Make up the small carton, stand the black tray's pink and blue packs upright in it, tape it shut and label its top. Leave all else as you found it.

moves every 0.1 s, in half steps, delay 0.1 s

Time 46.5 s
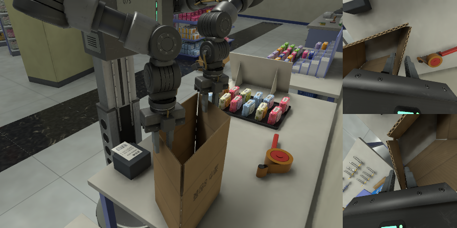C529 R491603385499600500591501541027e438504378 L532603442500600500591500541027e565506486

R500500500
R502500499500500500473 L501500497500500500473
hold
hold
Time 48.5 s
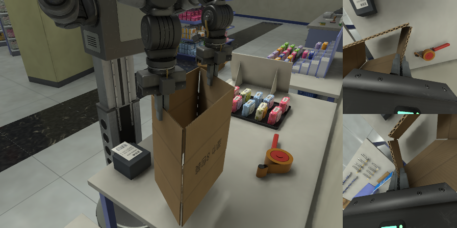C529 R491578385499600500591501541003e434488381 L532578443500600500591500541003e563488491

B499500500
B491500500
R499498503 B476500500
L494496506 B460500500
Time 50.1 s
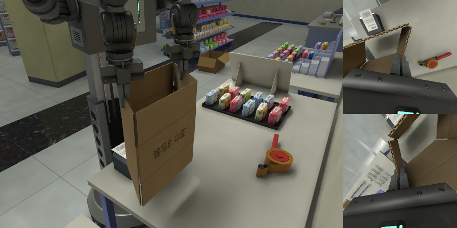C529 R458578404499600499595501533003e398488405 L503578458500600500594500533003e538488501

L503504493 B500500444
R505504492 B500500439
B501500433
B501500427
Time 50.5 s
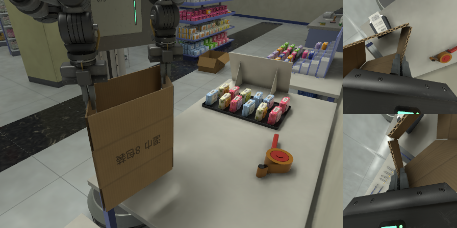C529 R437579400499600500598501519003e380488409 L490579446500600500598500519003e531488487

B500500423
R495498503 B499500420
L500498500 B499500418
B500500416
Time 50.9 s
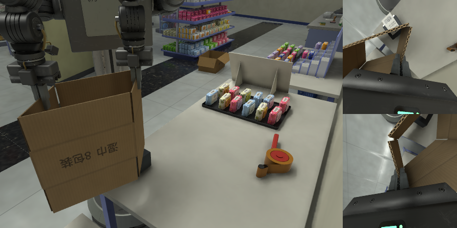C529 R403578401499600500600501496003e350488423 L465578435500600500600500496003e515488464

B500500416
B500500416
B500500416
B500500418
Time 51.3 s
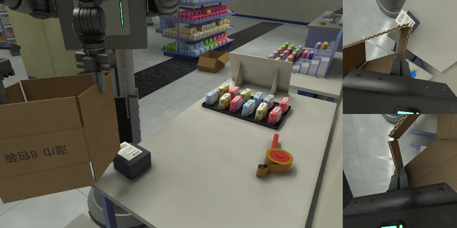C529 R368578411499600500596501472003e322488445 L437578427500600500596500472003e492488444

B500500420
B500500425
B500500430
B500500435
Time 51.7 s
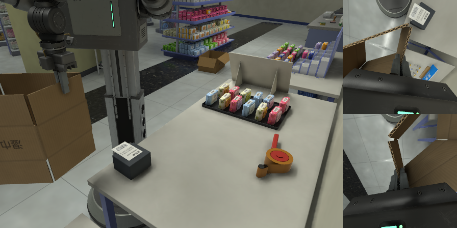C529 R337578428500600500587500450003e301488472 L408578428500600500587500450003e466488431

R503498501 B500500442
B500500447
B500500454
B500500463
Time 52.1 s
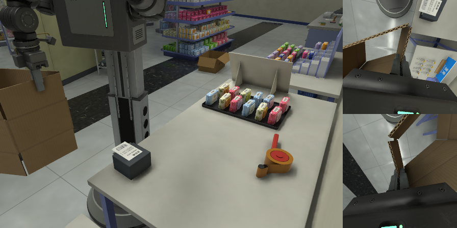C529 R316578447500600500575500434003e288488499 L385578434500600500575500434003e441488425

R503498498 B500500470
L503500498 B500500478
B500500487
R505498497 L504500500
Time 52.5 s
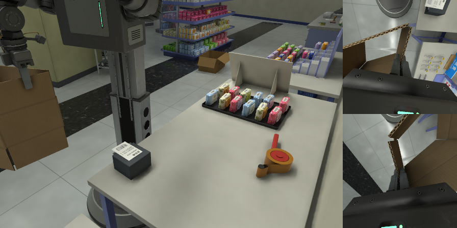C529 R308578456500600500569501428003e285488509 L376578437500600500569500428003e432488424

B494500499
B485500500
B474500500
L504494510 B465500500
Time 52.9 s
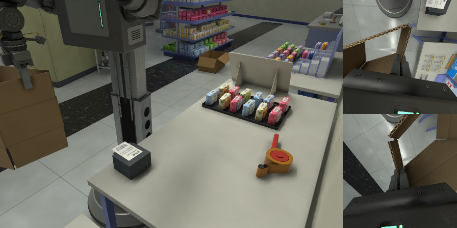C529 R310579459500600501569501428003e288488514 L377579440500600500569500428003e435488429

B455500500
B447500500
B441500500
B436500500
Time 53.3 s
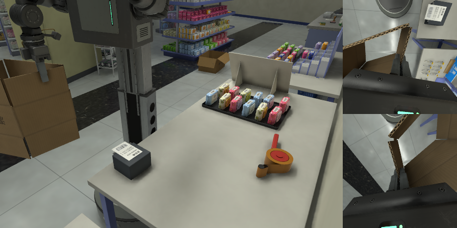C529 R317578475499600501569501428003e294488527 L385578456500600500569500428003e441488443

B433500500
B431500500
B431500500
B432500500
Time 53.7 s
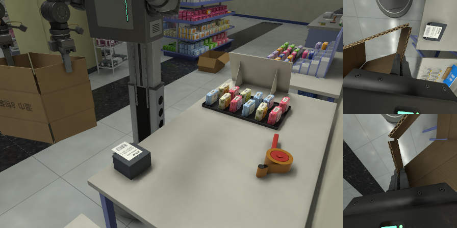C529 R332578504499600501569501428003e310488559 L399578484500600500569500428003e457488474

B434500500
B439500500
B447500500
B453500500
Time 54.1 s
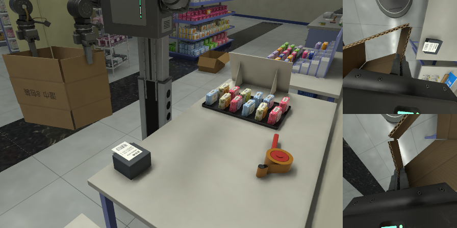C529 R343578526499600500569501428003e319488578 L410578507500600500569500428003e466488493

B461500500
B471500500
B481500500
B490500500
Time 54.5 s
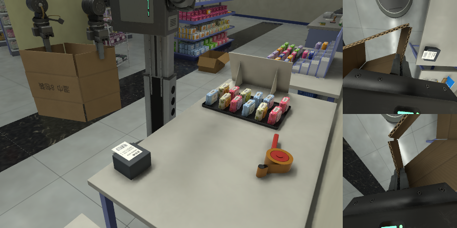C529 R350578541499600500569501428003e327488593 L418578522500600500569500428003e474488508

B497500503
B501500511
B501500522
R503500498500498500500 B500500532
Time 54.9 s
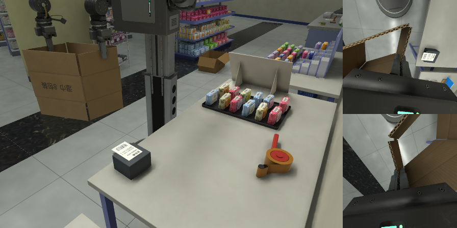C529 R352578542499600500570501428003e328488594 L420578523500600500570500429003e476488510

L507498500 B500500541
R508496502 B500500549
B500500557
R502500496 L502500499 B500500564
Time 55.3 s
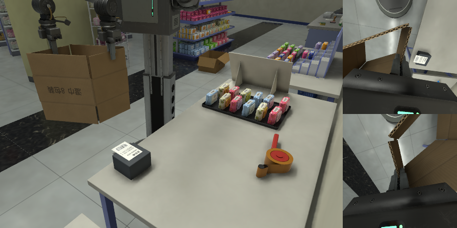C529 R363578529500600500578501437003e334488578 L433578518500600500578500437003e491488512

B500500569
B500500575
B500500579
B500500581
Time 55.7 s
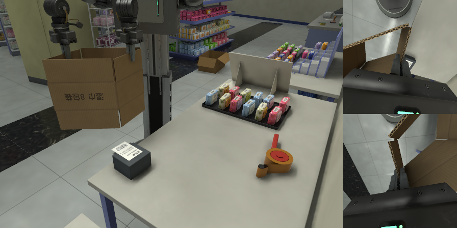C529 R386579509500600500589501455003e348488552 L457578514500600500589500454003e515488519

B500500583
R501498502 L501498502 B500500584
B500500581
B500500580
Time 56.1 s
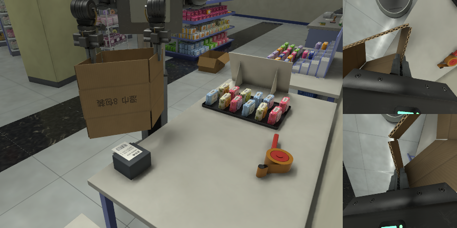C529 R419578494499600500597501477003e371488525 L486578515500600500597500477003e541488534

B500500576
B500500572
B500500566
B500500559
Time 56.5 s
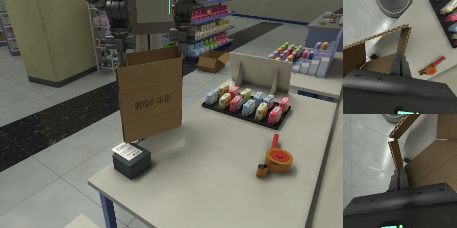C529 R456578486499600500600501503003e404488503 L516578524500600500600500502003e565488558

L496498500 B500500553
R496500500 B500500545
B500500535
L497498499 B500500527
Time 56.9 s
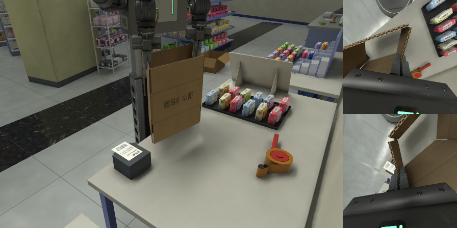C529 R475578486499600500599501516003e419488497 L530578531500600500599500516003e573488569

B500500517
R496498500 L496500498
hold
hold
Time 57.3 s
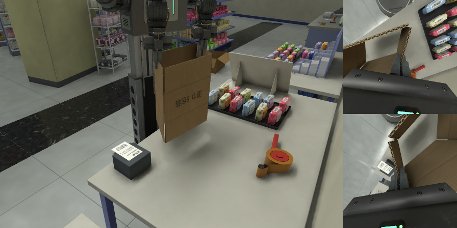C529 R484578487499600500598501521003e426488495 L535578535500600500598500521003e576488575

hold
hold
hold
R503536512500486500500 L516538499500486500500
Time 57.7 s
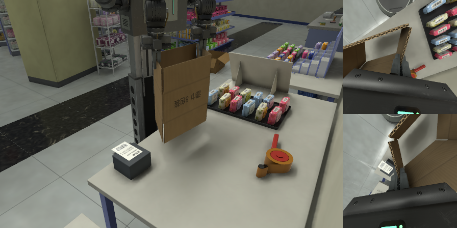C529 R483578487499600500598501521003e426488495 L535578534500600500598500521003e576488575

R503576524501472497500 L529576498500472500500
R504600530502464499500 L537600496500464500500
R508592528502462499500 L538592493500462500500
R509564530500462500500 L536564494500462500500
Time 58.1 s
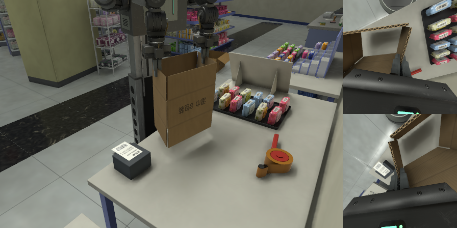C529 R483590491500600500593500536003e427495492 L539590534500600500593500535003e579497574

R508532533500462500500 L533532496499462498500
R509506534498462501500e524494504 L533508496499462498500
R508500535500462500500e522488505 L530500496499462498500
R511498533500462500500e522490505 L533498492500462500500
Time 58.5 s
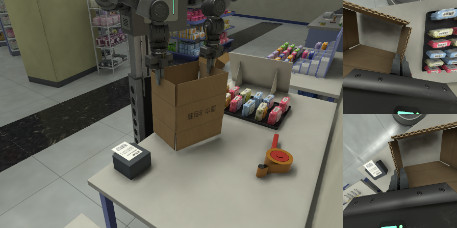C529 R485599497500600500579500561003e433499492 L547599532500600500579500561003e584506575

R513498529500462500500 L533500489500462500500
R515500528500462500500 L532500487500462500500
R516498530500462500500 L533498489499462498500
R515498533500462500500 L531498490499462498500
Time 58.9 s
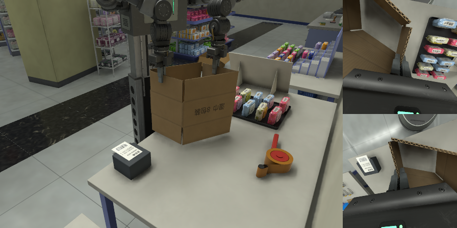C529 R488599502500600500563500577003e436499493 L553599531500600500563500577003e586507576

R517498527500460500500 L527498495497462499500
R532498495500462500500 L513498525499462498500e523492519
R549500458503466501500 L496500559500466500500e527480525
R569500432503470501500 L473500582500470500500e528480527
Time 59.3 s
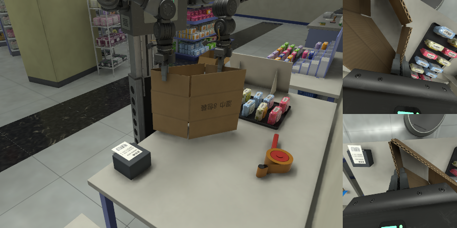C529 R492599506500600499541501591003e441498494 L558599531500600500541500591003e589508578

R583498425502474499500 L453498588498474501500e521492520
R596498431499476498500 L435498582498476501500e509500506
R604500443501476497500 L426500571498478501500
R607506460501478497500 L422506553499480503500
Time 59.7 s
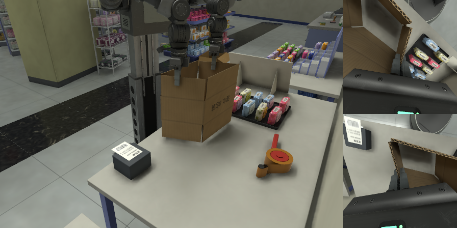C529 R507599492498600500523500597003e454499497 L550599548501600500522500597003e593505582

R602512471500478496500 L424512537499480503500
R575520484500480496500e565540530 L442518519499482503500
R541522491500484496500 L462520507499486503500
R514516496 L480514503500492504500
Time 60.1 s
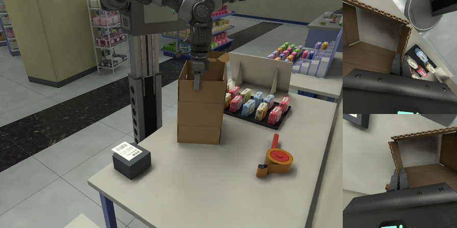C529 R526601486498600500508500600003e473506506 L537602556502600500508500600003e587508576

hold
hold
hold
hold
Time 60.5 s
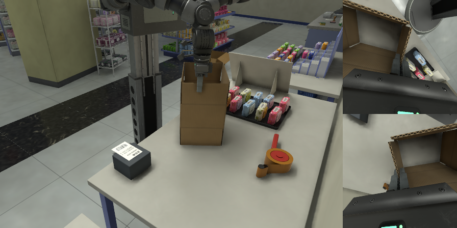C529 R527603485499600500504500600003e475508507 L535603556502600500504500600003e585510575

R502498499501502497525 L500498500500502504525
R502488499501504497500 L498488501500504504500e507482507
R502450499499508498500 L498450501500508504500e498436513
R498416501499508498500 L499416503498510501500e498408520
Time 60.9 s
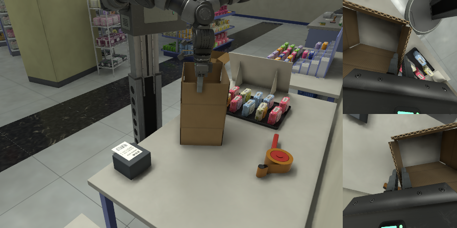C529 R528603485499600500505500600018e475507506 L535603556501600500505500600020e586509575

R494422494502506499500 L496424512489506502500e508428525
R487456487504502500500 L491458524479502504500
R485482479506500499500 L491482527472500503500
R488490472504500500472 L494490525472500503472
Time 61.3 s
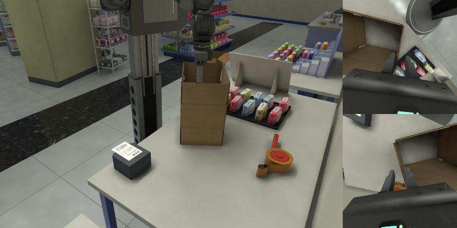C529 R526590484500600501509499600028e472499507 L533590558499600492510508599028e587495580

R490502473 L497502523482500502500
R494520478 L498518520
R497548495 L498546508
R502564511 L496566490500500500500
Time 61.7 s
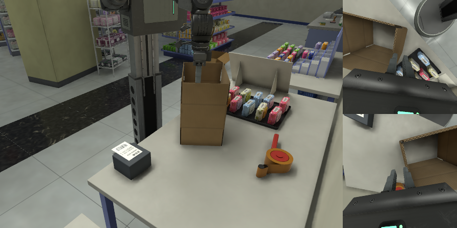C529 R525590479500600503509497599013e472500506 L533590563498598479509521597008e588496581

R505554532 L498554466
R506528548 L496528448
R505514558 L495516442
R503518559 L493520446
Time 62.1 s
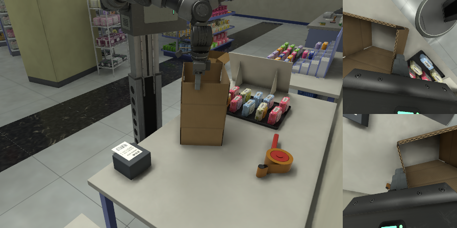C529 R525600484500600503510497599000e471506505 L532600557498598479509521597000e588506577

R505534553502500499500 L492534453e483528484
R507548545 L494550456
R505562532 L498562466
R503566517 L500566477
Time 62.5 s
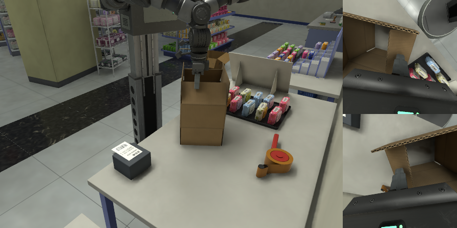C529 R526606496501600503510497599000e471510504 L531607547498598479509521597000e585513574

R500564504 L500558493
R499558494 L501550506503500501500
R499562487496500500500 L502556518516500499500
R497570480491500501500 L502572522529500498500
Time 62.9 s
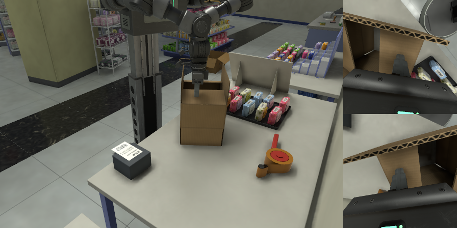C529 R526616497500600504510496599000e473516504 L531616545498598479510521597000e584520574

R497588476 L503592524527500498500
R498594473e513580513 L503598524e483568496
R498572485e506568510 L503572512
R499534491e500534504
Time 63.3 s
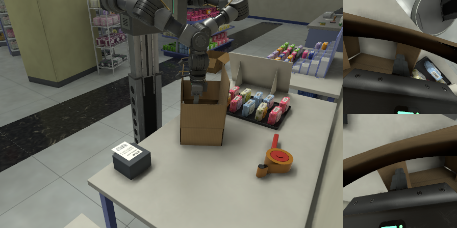C529 R526631494500600500510500600000e475528506 L531631548499600492509508599000e581531572

R498508497e503504501
Re503498501
hold
hold
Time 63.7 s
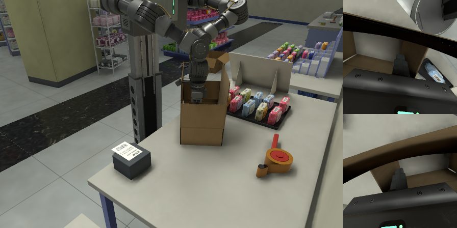C529 R526635493500600500509500600000e476531507 L531635549499600493509507599000e581533572

L501502502
hold
hold
hold
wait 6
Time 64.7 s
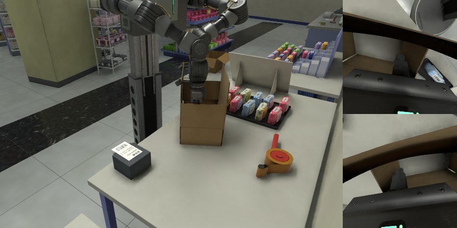C529 R526635493500600500510499600000e476531507 L531635549499600493510507599000e581533572

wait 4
R500494500 L501496497
R502468515 L498470482
R504440530 L496440467
R503422531 L495424468
R500418519 L497420483
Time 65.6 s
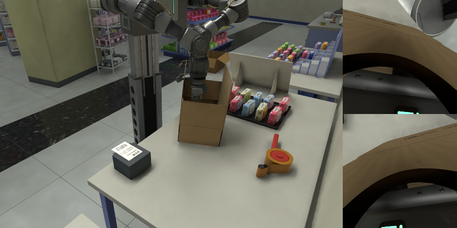C529 R527628497500600500510500600000e474524505 L531628545499600493509507599000e580526571

R499410503 L497412499
R499400491 L505400509e513418510
R499396487500500500500 L516396511501500502500e519412519
R498396489499500498500 L528396511502500503500
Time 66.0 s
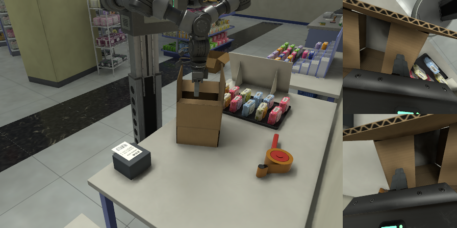C529 R526612497500600500510500600000e471514504 L531612544499600493509507599000e581516572

R498394489500500496500 L537396508502500503500
R496402493 L544404506505500504500
R478424499500500496500 L563426496505500504500
R456452508500500496500 L586452487506500506500
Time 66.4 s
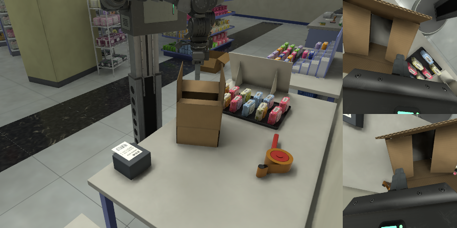C529 R526591495503600500510500600000e467500503 L538591546497600494509506599000e588500579

R438470514500500493500 L598472480504500507500
R434478522500500493500 L598478473504502507500
R425490539500500493500 L593490457504502507500e522496524
R423502559500500493500 L584502442504500507500e499502498
